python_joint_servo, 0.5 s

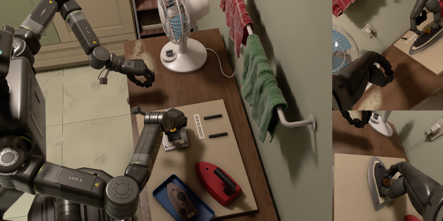R joints 84 29 -96 93 68 -46 24, 519 -14 54, 0 -1 -100, 67 74 -1, 34, tips 15 23 124, 24 71 125, 6 71 125, -10 40 64, -22 41 57. L joints 96 66 -123 130 2 -49 95, 455 215 72, 36 -8 -93, -90 21 -37, 20, tips 15 -29 124, 23 -62 126, 6 -65 126, -10 -41 64, -21 -39 58. Torso joints 286. Camera 421 -836 1343, 6 58 -82, 98 -19 -6
right.servo_j([1.473, 0.505, -1.668, 1.627, 1.183, -0.810, 0.418])
right.gripper.move(0.034)
right.move_thumb(0.015, 0.023, 0.124)
right.move_index(0.024, 0.071, 0.125)
right.move_middle(0.006, 0.071, 0.125)
right.move_ring(-0.010, 0.040, 0.064)
right.move_little(-0.022, 0.041, 0.057)
left.servo_j([1.674, 1.145, -2.153, 2.274, 0.030, -0.862, 1.667])
left.gripper.move(0.020)
left.move_thumb(0.015, -0.029, 0.124)
left.move_index(0.023, -0.062, 0.126)
left.move_middle(0.006, -0.065, 0.126)
left.move_ring(-0.010, -0.041, 0.064)
left.move_little(-0.021, -0.039, 0.058)
torso.move(0.286)

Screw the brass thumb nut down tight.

right.servo_j([1.370, 0.404, -1.457, 1.267, 1.829, -1.059, -0.879])
right.gripper.move(0.035)
right.move_thumb(0.015, 0.022, 0.124)
right.move_middle(0.006, 0.072, 0.125)
right.move_ring(-0.010, 0.040, 0.065)
right.move_little(-0.021, 0.039, 0.059)
left.servo_j([1.678, 1.147, -2.153, 2.278, 0.034, -0.863, 1.663])
left.gripper.move(0.017)
left.move_thumb(0.015, -0.031, 0.124)
left.move_index(0.023, -0.061, 0.125)
left.move_middle(0.006, -0.063, 0.125)
torso.move(0.285)
